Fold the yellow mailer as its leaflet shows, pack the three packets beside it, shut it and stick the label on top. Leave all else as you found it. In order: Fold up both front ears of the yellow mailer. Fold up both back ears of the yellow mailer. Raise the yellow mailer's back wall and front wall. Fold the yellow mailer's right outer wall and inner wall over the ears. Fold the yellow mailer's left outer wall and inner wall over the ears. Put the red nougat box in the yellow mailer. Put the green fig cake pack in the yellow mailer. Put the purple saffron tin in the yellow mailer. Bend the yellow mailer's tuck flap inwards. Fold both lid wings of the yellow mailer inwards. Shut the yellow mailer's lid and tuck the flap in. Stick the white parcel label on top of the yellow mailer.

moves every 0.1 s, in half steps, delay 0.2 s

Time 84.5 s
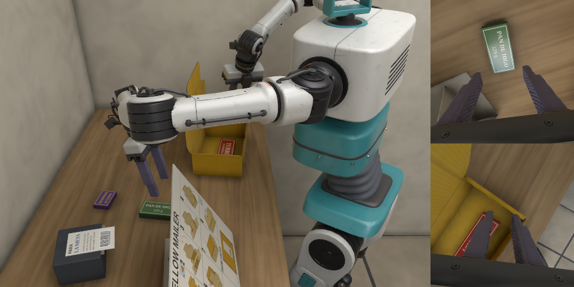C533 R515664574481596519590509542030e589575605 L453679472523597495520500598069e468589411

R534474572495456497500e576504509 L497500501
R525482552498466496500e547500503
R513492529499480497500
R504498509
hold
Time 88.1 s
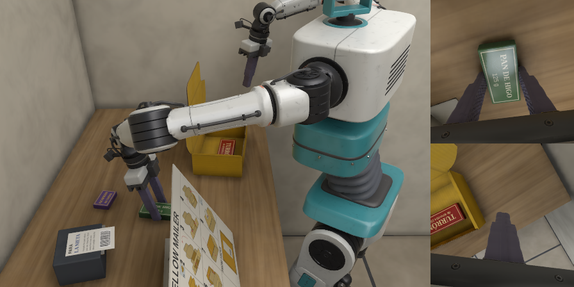C533 R524657594479598502566512574000e609577609 L454699471524597496517500598053e467597416

L499432502
L500434500e503468483
L500458500
L500486500
hold
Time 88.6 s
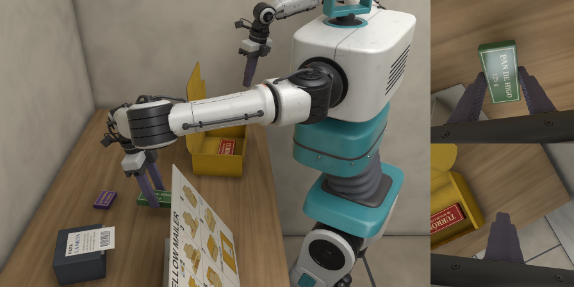C533 R524657594479598502566512574000e609576609 L454686472524597496517500598053e468591412

hold
L517474503500526500500
L535446507500554500500
L553428516500568500500
L571424522500572500500e498462520
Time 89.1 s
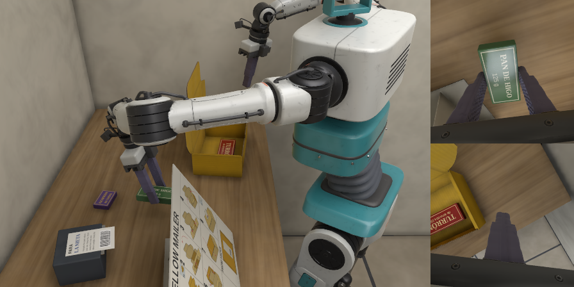C533 R524657594480598502566512574000e609576609 L455682472524597494525500597053e468589412

L587432529500562500500e497460528
L598444536498546499500
L603460546499530497500
L605474554501518498500
L604488563501510498500
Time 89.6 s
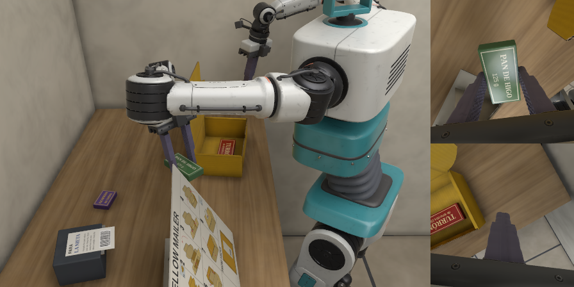C533 R524657594479598502566512574000e609576609 L478662480515597481577501564053e466579422

L602500571e500494600
L592512579499502497500e510494616
L581520591501506498500e518508621
L562526603501514498500e527522621
L542530609501524498500e539530622
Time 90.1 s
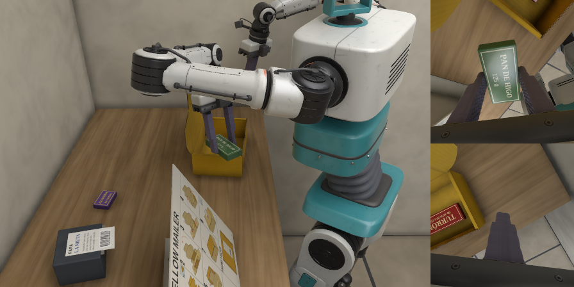C533 R524657594479598503566512574000e609576609 L503661497514597480582501558053e466578444

L515534614501540498500e548530613
L490532618503556499500
L466530615503568499500
L453532605503572499500
L459556576502556501500
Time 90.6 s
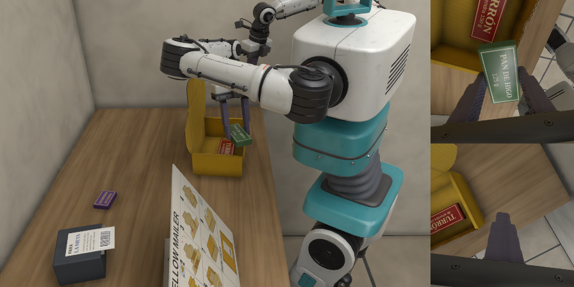C533 R524657594479598503566512574000e609576609 L512669527507597476596500529053e478585477

L471580543503534502500e536546533
L481580519503516502500e522542518
L490566505e512536507
L496548500e506526501
L496530500
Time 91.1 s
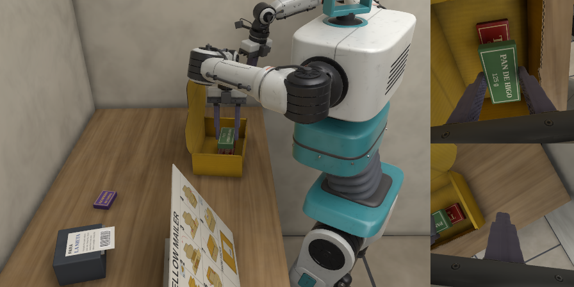C533 R524657594479598502566512574000e609576609 L504686545497597475599499486053e491597491

L497516501
L498510499500500500516
hold
hold
L499500502
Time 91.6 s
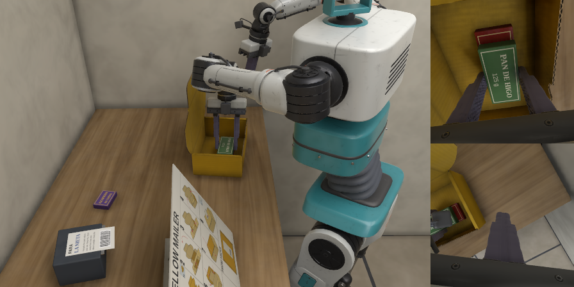C533 R524657594479598502566512574000e609576609 L503694544497597476599500486053e492602492

hold
hold
hold
hold
L500470500
L500436500
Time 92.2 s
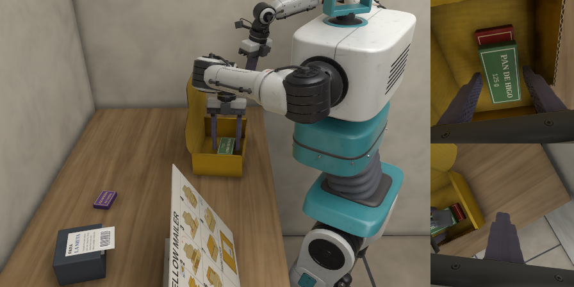C533 R524657594479598502566512574000e609576609 L503694545497597476599500486069e493602492

L500412500
L500410493500500500493e479440488
L501436463505500499500
L504470428513500498500
L502484408516500496500
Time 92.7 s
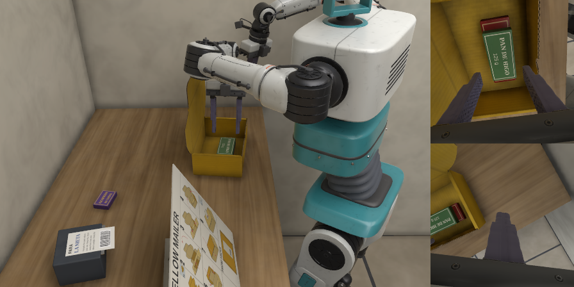C533 R524657594479598502566512574000e609576609 L503675543496597477599500486069e489591490

L499484394519500495500
L490484389519500495500
L478488389520502494500e448482350
L461492395520502494500
L443496400519500495500
